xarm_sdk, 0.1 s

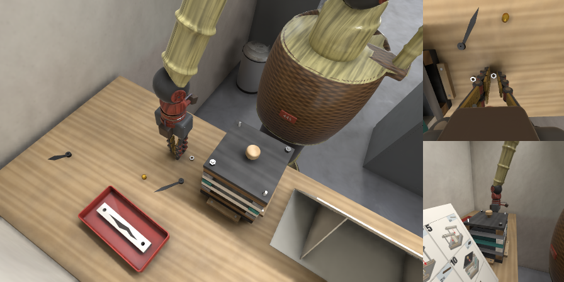R 523 -221 22, 0 1 -100, 10 -100 -1, 17. Base. Camera 813 65 695, -48 -27 -83, -60 80 8
arm.set_servo_cartesian([522.8, -220.6, 22.1, -179.7, 0.2, 5.6])
arm.set_gripper_position(107)
base.move(0.0, 0.0, 0.0)

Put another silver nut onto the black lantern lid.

arm.set_servo_cartesian([522.6, -220.4, 22.3, -179.7, 0.1, 5.6])
arm.set_gripper_position(44)
